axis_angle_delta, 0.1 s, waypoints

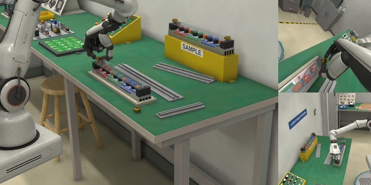R 570 137 62, 3 5 -100, -17 98 4, 14, tips 25 41 155, 24 92 157, 9 62 105, -14 57 94, -30 55 85. Base. Camera -588 -1281 688, 64 66 -39, 71 -71 -3

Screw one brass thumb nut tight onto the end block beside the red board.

position: -0.2 0.0 -0.2; rotation: -0.05 0.07 1.00 18.8; gripper: 1.5; thumb: 0.0 -0.1 0.0; index: 0.0 -0.1 0.0; middle: 0.0 0.1 -0.1; ring: 0.0 0.0 0.0; little: 0.0 0.0 0.0
base: 0.0 0.0 0.0
